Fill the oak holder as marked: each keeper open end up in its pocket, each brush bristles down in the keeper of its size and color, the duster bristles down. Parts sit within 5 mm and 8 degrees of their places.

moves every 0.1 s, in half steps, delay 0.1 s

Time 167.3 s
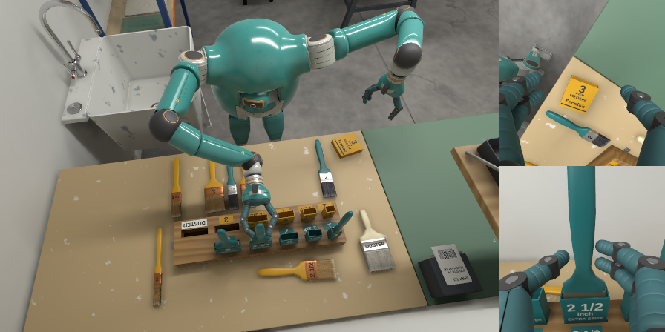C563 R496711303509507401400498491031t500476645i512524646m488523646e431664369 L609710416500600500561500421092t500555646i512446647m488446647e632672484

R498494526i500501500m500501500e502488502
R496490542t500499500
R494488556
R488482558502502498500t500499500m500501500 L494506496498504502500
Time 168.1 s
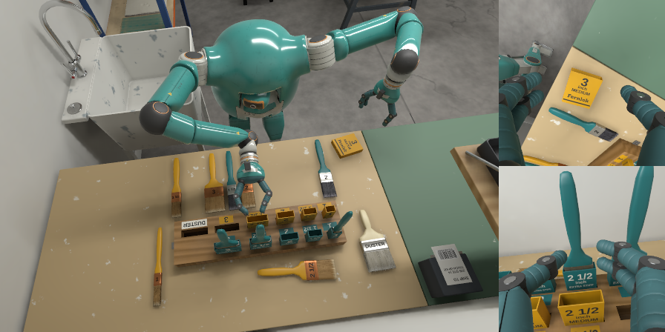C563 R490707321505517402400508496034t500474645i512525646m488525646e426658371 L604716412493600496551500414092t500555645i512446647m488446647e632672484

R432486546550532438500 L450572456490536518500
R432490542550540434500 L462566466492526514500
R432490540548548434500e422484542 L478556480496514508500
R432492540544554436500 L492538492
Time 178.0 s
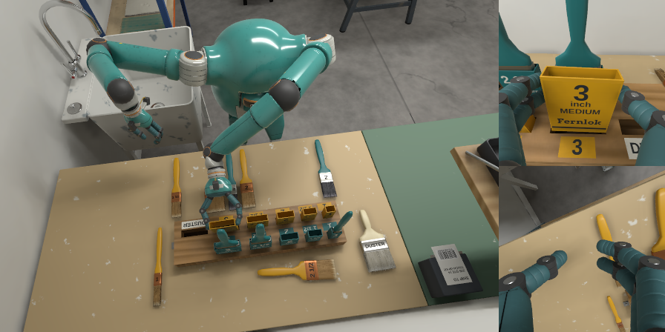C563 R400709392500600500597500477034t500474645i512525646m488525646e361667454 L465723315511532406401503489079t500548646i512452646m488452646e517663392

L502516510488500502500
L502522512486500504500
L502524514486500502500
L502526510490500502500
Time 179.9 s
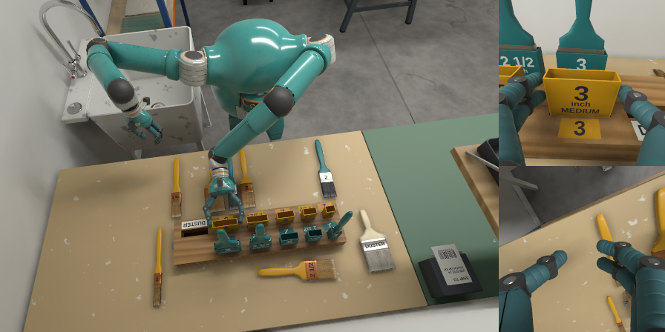C563 R400709392500600500597500477034t500474645i512525646m488525646e361667454 L466730320511520403401500489086t500551646i512448647m488449646e514670392

L496452542t500495500i500504500m500505500
L504460546502498502500t500488500i500512500m500512500
L518474546508496506500i500512500m500512500
L546478550518492518500i500512500m500512500
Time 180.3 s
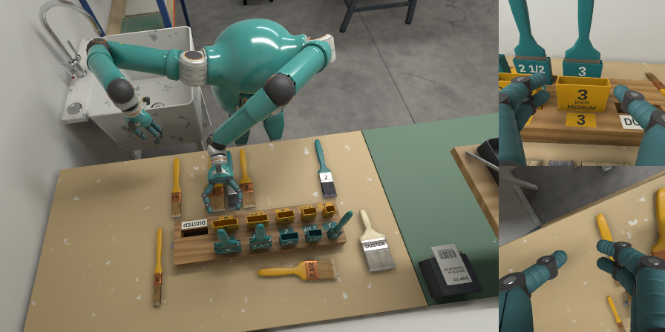C563 R400709392500600500597500477034t500474645i512525646m488525646e361667454 L466722329511521403401499489071t500544646i512455647m488456646e514660395

L572476558530486532500t500497500i500512500m500512500
L592476559538480544500t500496500i500512500m500512500
L600476555542472550500t500489500i500511500m500510500
L604480553544466552500t500488500i500505500m500505500e646458489
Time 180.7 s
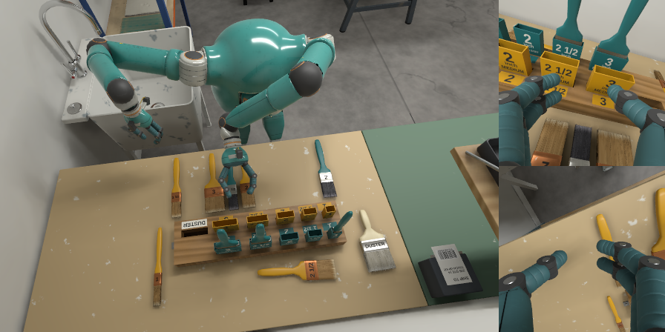C563 R400709392501600500597500477034t500474645i512525646m488525646e361667454 L480718340513542410404481478054t500539646i512467647m488468647e531647392

L606484553542464550500t500497500i500501500m500501500e646468501
L608486553538462546500t500497499i500505499m500505499e646478513
L612488553536458542500t500497500i500502500m500502500
L614490553536458538500t500495500i500502500
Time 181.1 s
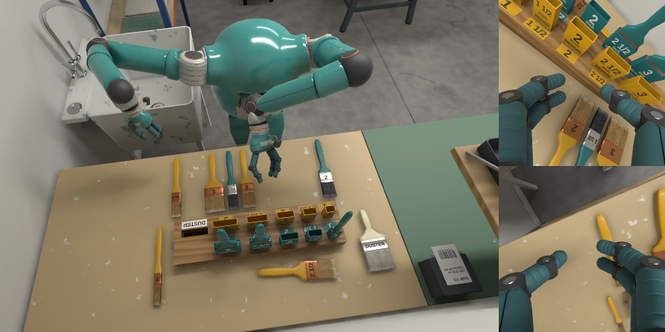C563 R400710392501600501597500477034t500474645i512525646m488525646e361667454 L505714354512573433428459443038t500530645i512474646m488475646e563639392

L612490553534458534500t500494499i500503500m500503500
L614492553534456530500t500499500i500500501m500499500e630506561
L612492555532456528500i500499500m500499500
L614492557532456524500
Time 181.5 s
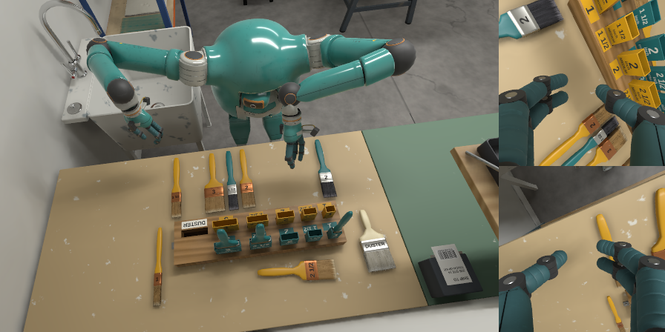C563 R400709392501600500597500477034t500474645i512525646m488525646e361667454 L530712366509590457461463416033t500525645i512475647m488476646e593640402

L614494557532456520500
L614494557530456518500
L610496559530456516500e581530600
L610496561530456512500e567530602
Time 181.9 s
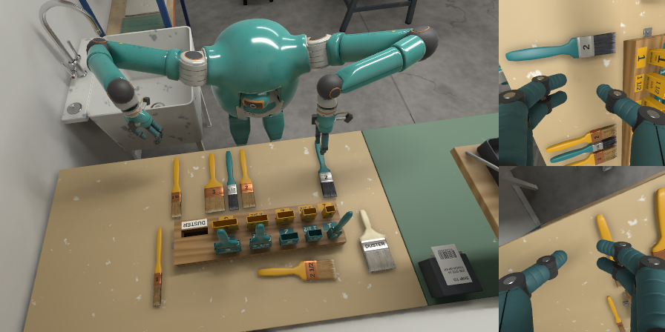C563 R400709392501600500597500477034t500474645i512525646m488525646e361667454 L554711380504598480496480402034t500526645i512474646m488475646e617646421

L610496561528454510500
L610498563524452506500
L610496567520450504500
L610498569514452500500
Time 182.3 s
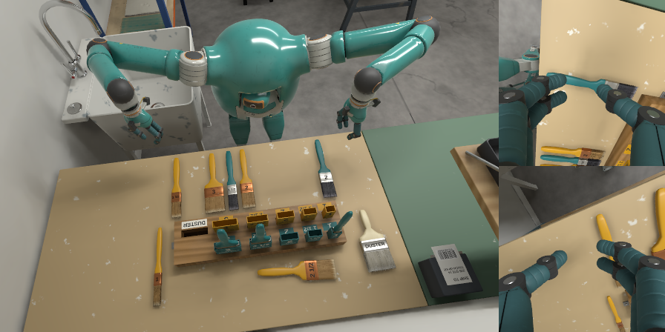C563 R400709392501600500597500477034t500474645i512525646m488525646e361667454 L578710394500600499531499405034t500526645i512474646m488475646e630655444

L606498569508456498500
L598500569500464496500
L588500565496474496500e499556606
L568500554496486496500e492544584
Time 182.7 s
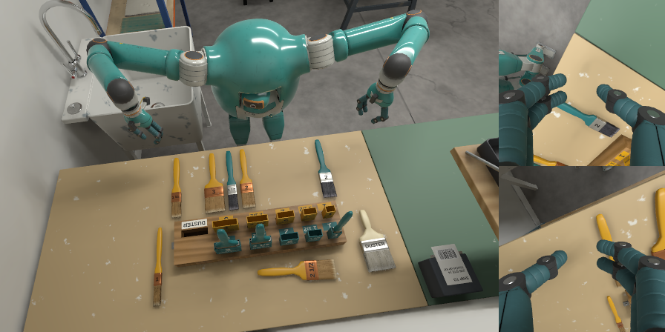C563 R400709392501600500597500477034t500474645i512525646m488525646e361667454 L598709407499600503555503417034t500526645i512474646m488475646e635666470

L546500536496496498500e488520560
L522500518e492504530
L508500504500500498500
hold
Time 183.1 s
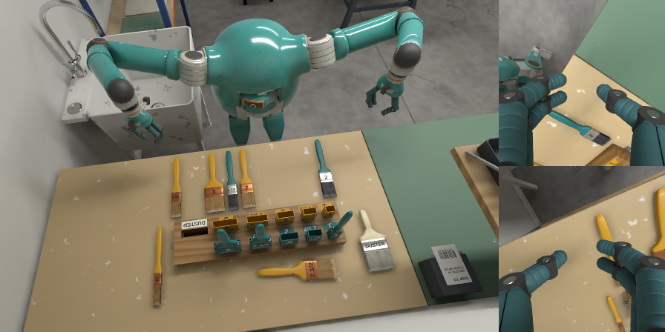C563 R400709392500600500597500477034t500474645i512525646m488525646e361667454 L608709416499600500560500420034t500526645i512474646m488475646e633672484

hold
B501500499
B506500490
B515499473
